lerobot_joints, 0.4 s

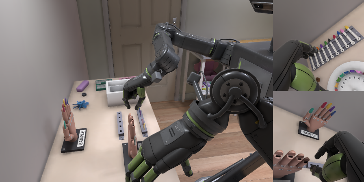R joints 107 23 -97 106 -116 93 -77, 512 -62 210, 8 0 -100, 93 -35 8, 6, tips 15 32 124, 16 63 126, 6 44 64, -10 42 57, -22 41 52. L joints 69 54 -35 110 63 -102 37, 494 298 271, 0 0 -100, -100 0 0, 96, tips 15 12 123, 21 -106 124, 4 -106 125, -13 -107 122, -28 -104 102. Torso joints 354. Base. Camera 569 554 609, -10 -87 -47, -99 13 -3
{"right_j1.pos": 106.6, "right_j2.pos": 23.3, "right_j3.pos": -97.1, "right_j4.pos": 106.2, "right_j5.pos": -116.5, "right_j6.pos": 93.1, "right_j7.pos": -76.8, "right_grip.pos": 7, "right_thumb_x.pos": 15.1, "right_thumb_y.pos": 32.1, "right_thumb_z.pos": 123.8, "right_index_x.pos": 15.9, "right_index_y.pos": 62.7, "right_index_z.pos": 125.8, "right_middle_x.pos": 6.5, "right_middle_y.pos": 44.4, "right_middle_z.pos": 64.3, "right_ring_x.pos": -10.1, "right_ring_y.pos": 41.8, "right_ring_z.pos": 57.5, "right_little_x.pos": -21.7, "right_little_y.pos": 41.0, "right_little_z.pos": 51.8, "left_j1.pos": 69.5, "left_j2.pos": 54.4, "left_j3.pos": -34.7, "left_j4.pos": 109.6, "left_j5.pos": 62.9, "left_j6.pos": -102.3, "left_j7.pos": 36.8, "left_grip.pos": 100, "left_thumb_x.pos": 15.0, "left_thumb_y.pos": 12.0, "left_thumb_z.pos": 123.1, "left_index_x.pos": 21.1, "left_index_y.pos": -105.6, "left_index_z.pos": 124.2, "left_middle_x.pos": 4.0, "left_middle_y.pos": -106.2, "left_middle_z.pos": 125.3, "left_ring_x.pos": -12.6, "left_ring_y.pos": -106.9, "left_ring_z.pos": 121.5, "left_little_x.pos": -28.2, "left_little_y.pos": -104.4, "left_little_z.pos": 102.2, "t1.pos": 354.0, "forward.pos": 0.0, "left.pos": 0.0, "turn_left.pos": 0.0}

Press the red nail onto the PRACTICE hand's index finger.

{"right_j1.pos": 115.3, "right_j2.pos": 15.3, "right_j3.pos": -107.1, "right_j4.pos": 102.4, "right_j5.pos": -100.2, "right_j6.pos": 103.0, "right_j7.pos": -49.3, "right_grip.pos": 7, "right_thumb_x.pos": 15.1, "right_thumb_y.pos": 31.0, "right_thumb_z.pos": 124.7, "right_index_x.pos": 14.9, "right_index_y.pos": 62.8, "right_index_z.pos": 125.5, "right_middle_x.pos": 6.5, "right_middle_y.pos": 43.5, "right_middle_z.pos": 70.3, "right_ring_x.pos": -10.0, "right_ring_y.pos": 40.4, "right_ring_z.pos": 63.5, "right_little_x.pos": -21.5, "right_little_y.pos": 39.5, "right_little_z.pos": 56.2, "left_j1.pos": 69.6, "left_j2.pos": 54.3, "left_j3.pos": -34.8, "left_j4.pos": 109.6, "left_j5.pos": 62.9, "left_j6.pos": -102.3, "left_j7.pos": 36.8, "left_grip.pos": 100, "left_thumb_x.pos": 15.0, "left_thumb_y.pos": 11.9, "left_thumb_z.pos": 123.1, "left_index_x.pos": 21.1, "left_index_y.pos": -105.6, "left_index_z.pos": 124.2, "left_middle_x.pos": 4.0, "left_middle_y.pos": -106.2, "left_middle_z.pos": 125.3, "left_ring_x.pos": -12.6, "left_ring_y.pos": -106.9, "left_ring_z.pos": 121.5, "left_little_x.pos": -28.2, "left_little_y.pos": -104.3, "left_little_z.pos": 102.2, "t1.pos": 353.6, "forward.pos": 0.0, "left.pos": 0.0, "turn_left.pos": 0.0}
